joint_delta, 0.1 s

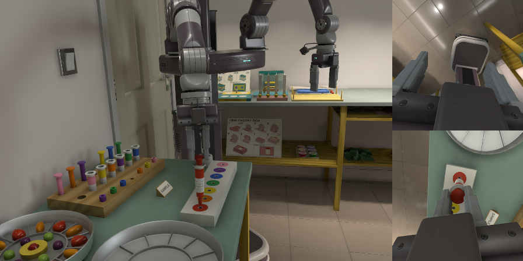R joints 26 76 5 44 -1 44 0, 602 -456 175, 17 -10 -98, -43 -90 1, 23. L joints 2 30 21 103 0 26 -2, 436 204 251, 0 0 -100, 0 -100 0, 94. Torso joints 867. Base. Camera 1252 -848 450, -83 49 -27, 52 85 -5

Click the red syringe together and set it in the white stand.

R500528499481500490501492 B500500500
